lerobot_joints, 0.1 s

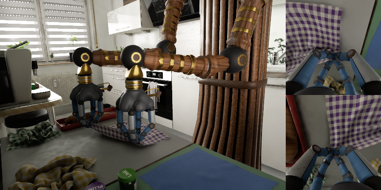R joints -37 30 47 74 -21 -93 -53, 729 -151 808, 3 0 -100, 71 70 2, 4, tips 0 -12 175, 10 -1 174, -2 12 175, -12 2 174. L joints -12 15 -6 86 0 -99 -28, 650 86 801, 3 0 -100, -70 71 -2, 5, tips 0 14 176, 12 2 174, -1 -11 175, -12 -1 174. Torso joints 494. Base. Camera 1007 630 1100, -58 -79 -22, -80 60 -5
{"right_j1.pos": -36.9, "right_j2.pos": 29.8, "right_j3.pos": 46.8, "right_j4.pos": 74.3, "right_j5.pos": -20.6, "right_j6.pos": -93.2, "right_j7.pos": -52.5, "right_grip.pos": 2, "right_thumb_x.pos": 0.0, "right_thumb_y.pos": -11.6, "right_thumb_z.pos": 175.2, "right_index_x.pos": 10.2, "right_index_y.pos": -1.2, "right_index_z.pos": 174.5, "right_middle_x.pos": -1.5, "right_middle_y.pos": 12.3, "right_middle_z.pos": 174.5, "right_ring_x.pos": -11.6, "right_ring_y.pos": 1.5, "right_ring_z.pos": 174.2, "left_j1.pos": -11.6, "left_j2.pos": 15.3, "left_j3.pos": -6.2, "left_j4.pos": 85.9, "left_j5.pos": 0.3, "left_j6.pos": -98.8, "left_j7.pos": -27.7, "left_grip.pos": 3, "left_thumb_x.pos": 0.0, "left_thumb_y.pos": 13.6, "left_thumb_z.pos": 175.5, "left_index_x.pos": 12.5, "left_index_y.pos": 1.6, "left_index_z.pos": 173.9, "left_middle_x.pos": -0.8, "left_middle_y.pos": -11.5, "left_middle_z.pos": 174.7, "left_ring_x.pos": -11.7, "left_ring_y.pos": -0.8, "left_ring_z.pos": 174.2, "t1.pos": 493.6, "forward.pos": 0.0, "left.pos": 0.0, "turn_left.pos": 0.0}

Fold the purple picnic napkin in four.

{"right_j1.pos": -32.3, "right_j2.pos": 34.4, "right_j3.pos": 45.5, "right_j4.pos": 65.2, "right_j5.pos": -23.2, "right_j6.pos": -91.4, "right_j7.pos": -52.8, "right_grip.pos": 0, "right_thumb_x.pos": 0.0, "right_thumb_y.pos": -6.6, "right_thumb_z.pos": 172.3, "right_index_x.pos": 1.6, "right_index_y.pos": 0.3, "right_index_z.pos": 169.5, "right_middle_x.pos": 0.3, "right_middle_y.pos": 3.7, "right_middle_z.pos": 169.4, "right_ring_x.pos": -3.7, "right_ring_y.pos": -0.2, "right_ring_z.pos": 169.7, "left_j1.pos": -11.3, "left_j2.pos": 19.1, "left_j3.pos": -5.6, "left_j4.pos": 79.7, "left_j5.pos": 1.8, "left_j6.pos": -99.1, "left_j7.pos": -28.4, "left_grip.pos": 0, "left_thumb_x.pos": 0.0, "left_thumb_y.pos": 8.8, "left_thumb_z.pos": 172.7, "left_index_x.pos": 4.1, "left_index_y.pos": -0.4, "left_index_z.pos": 169.1, "left_middle_x.pos": 0.2, "left_middle_y.pos": -2.1, "left_middle_z.pos": 169.2, "left_ring_x.pos": -3.1, "left_ring_y.pos": -0.3, "left_ring_z.pos": 169.3, "t1.pos": 493.6, "forward.pos": -0.1, "left.pos": 0.0, "turn_left.pos": 0.0}
